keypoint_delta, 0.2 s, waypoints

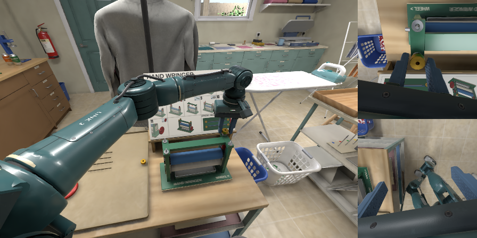R 391 221 90, 0 100 0, 42 0 -91, 110. L 181 364 422, 0 100 0, -100 0 7, 30. Base. Head 21 36. Camera 576, 0 59 80, 100 0 0

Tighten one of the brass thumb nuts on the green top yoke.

R500500500 L499500500505499476497499524
